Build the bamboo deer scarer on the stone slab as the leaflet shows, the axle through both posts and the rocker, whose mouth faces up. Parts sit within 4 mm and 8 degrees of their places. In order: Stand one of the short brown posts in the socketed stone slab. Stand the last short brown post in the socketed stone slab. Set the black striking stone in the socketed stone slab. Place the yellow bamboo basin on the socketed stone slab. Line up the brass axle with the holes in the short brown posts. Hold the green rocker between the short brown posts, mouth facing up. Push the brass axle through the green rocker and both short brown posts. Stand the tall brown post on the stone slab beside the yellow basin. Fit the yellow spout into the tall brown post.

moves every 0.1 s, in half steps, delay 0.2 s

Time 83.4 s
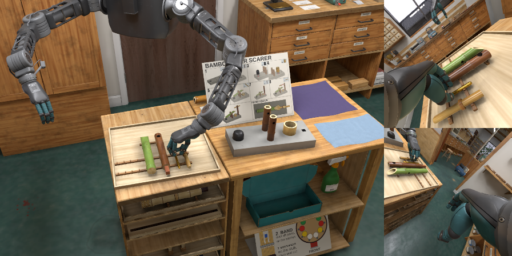C536 R353713567498600499562500422068t515505625i521588626m503589625r488589621e325662673 L483753555481598495596519521015t515468624i524438626m506438625r490460566e546680637

L497518500
L499516499
L497510500
hold
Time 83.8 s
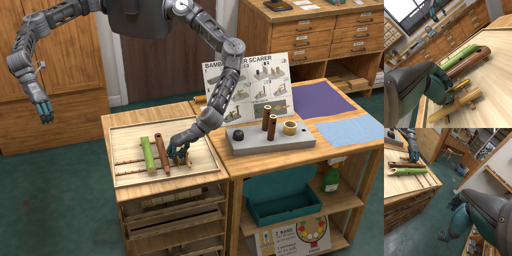C536 R353713567497600499562500422068t515505625i521588626m503589625r488589621e325662673 L482758554481598495596519521015t515468624i524438626m506438625r490460566e544682636

hold
hold
Lt500496501i500506500m500504501
hold
Lt500495500i499506500m500505500
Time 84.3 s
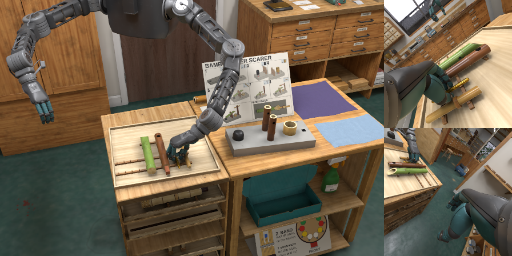C536 R353713567498600499562500422068t515505625i521588626m503589625r488589621e325662673 L482759554481598495596519521015t515468624i524438626m506438625r490460566e543683636

Lt500494499i499501499m500501499
Lt500497499i499503499m500502499
Lt501493498i499506498m500504498r500500499
Lt501488496i499509497m499508497r500500497
Lt501486495i498510497m499509497
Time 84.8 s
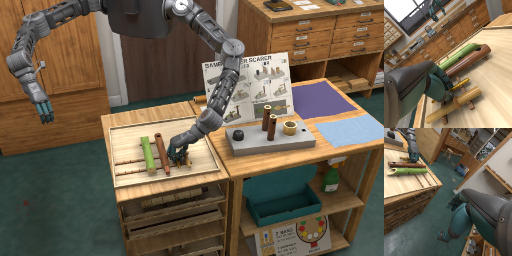C536 R353713567497600499562500422068t515505625i521588626m503589625r488589621e325662673 L482759554481598495596519521006t515463625i524442626m507442626r490460566e543683636

L503490500m499508497r500500497
L503470500r500500497
L501444499e520468503
L499424499t502485495r500500497e524460504
L500408500e527458510
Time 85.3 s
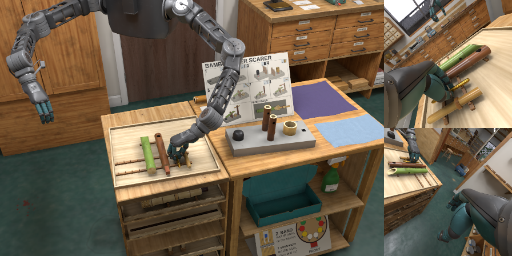C536 R353713567497600499562500422068t515505625i521588626m503589625r488589621e325662673 L482756554481598495596519521005t515463624i524444626m506443626r490460562e544682637

L500398500m500506497r500499497e524458510
L501392499e521456507
L500390500
L500396500r500499498
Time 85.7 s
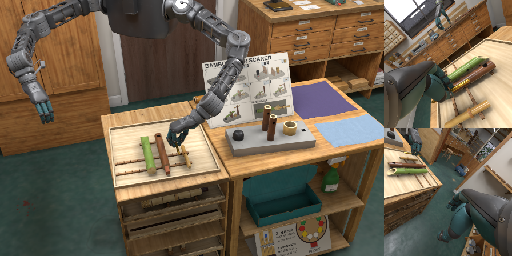C536 R353713567498600499562500422068t515505625i521588626m503589625r488589621e325662673 L482738554482598495596519521005t514463624i524444626m506443626r490459559e550673638

L500406500
L500422500
L500440500
L500462500
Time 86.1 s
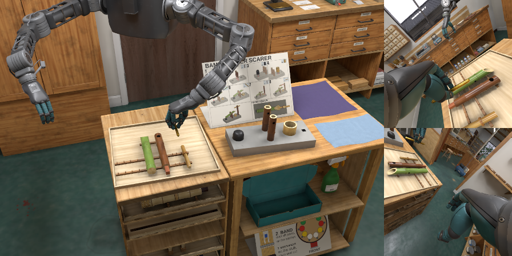C536 R353713567498600499562500422068t515505625i521588626m503589625r488589621e325662673 L482716554482598495596519521005t514463624i524444626m506443626r490458556e553666639

hold
L500496500
hold
hold
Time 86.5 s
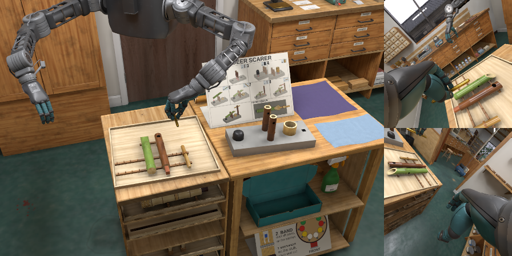C536 R353713567498600499562500422068t515505625i521588626m503589625r488589621e325662673 L482707554481598495596519521005t515463624i524444626m506443626r490458556e553664639

B500500503
B500500511
B501500523
B501499536
B501498547
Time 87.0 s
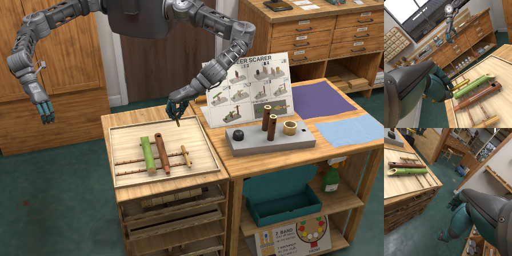C536 R354713566497600499563500422068t515505625i521588626m503589625r488589621e325662672 L484707555481598495596519522005t515463624i524444626m506443626r490458556e554664641

B501498557
B501499566
B501499572
B501498577
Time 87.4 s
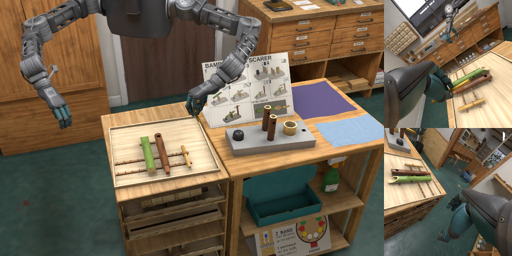C536 R375713556498600498573501431068t515505625i521588626m503589625r488589621e332662658 L505708562482598493592519535005t515463624i524444626m506443626r490458556e563664656

B501497579
B501497580
B501498578
B500498574
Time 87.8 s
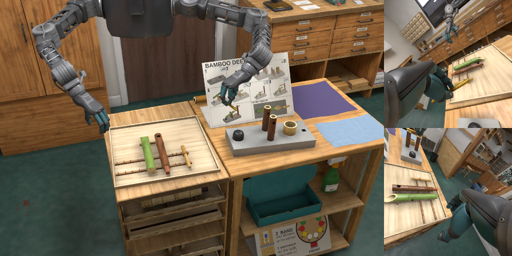C536 R413713546498600498586501449068t515505625i521588626m503589625r488589621e349662636 L538707581484598489582519554005t514463624i524444626m506443626r490458556e574664686

L500500500 B500498569
B500498561
B500498552
B500499541
